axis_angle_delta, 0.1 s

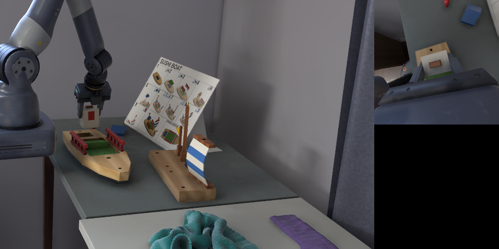R 339 175 127, 3 47 -88, 100 2 5, 54. Base. Camera -253 -1737 689, 43 86 -28, 90 -43 8

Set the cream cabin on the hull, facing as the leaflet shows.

position: -1.4 0.1 -1.6; rotation: -0.13 0.91 0.40 2.4; gripper: 4.5
base: 0.0 0.0 0.0
